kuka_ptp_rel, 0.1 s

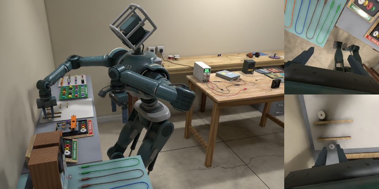R joints 87 37 -100 78 -90 78 -44, 542 -224 41, 0 0 -100, -100 9 0, 30. L joints 128 79 -104 136 -67 101 -121, 283 289 232, 0 0 -100, 0 -100 0, 110. Torso joints 375. Base. Camera 647 1144 755, -45 -79 -41, -87 49 0

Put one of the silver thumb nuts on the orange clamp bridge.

R: PTP_REL {A1 -0.53, A2 -0.15, A3 -0.13, A4 -0.33, A5 -0.25, A6 -0.52, A7 -0.11}
